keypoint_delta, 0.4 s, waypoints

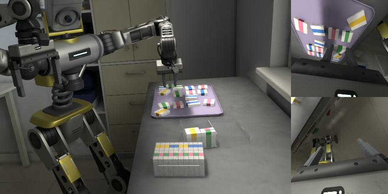R -312 210 770, 0 100 0, -57 0 -82, 110. L 80 387 1270, 1 93 37, -100 1 1, 38. Base. Camera 518, -3 33 94, 100 8 0

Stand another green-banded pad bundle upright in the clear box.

R500500500 L535472450506518397497517398 B500500500
